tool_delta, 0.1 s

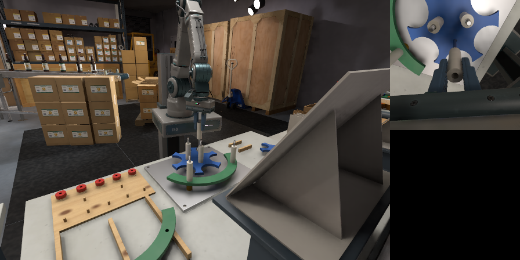R 26 288 788, 0 100 1, -89 0 46, 20. Base. Camera 470, 1 36 93, 100 -2 0

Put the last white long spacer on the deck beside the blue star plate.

R500500503500500500480 B500500500
